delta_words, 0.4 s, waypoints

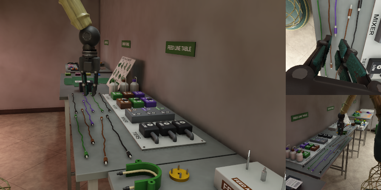R -221 216 998, 0 100 0, 100 0 3, 20. Camera 378, 1 22 98, 100 -4 0

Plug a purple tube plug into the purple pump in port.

R left 24 down 86 away 45 ccw 19
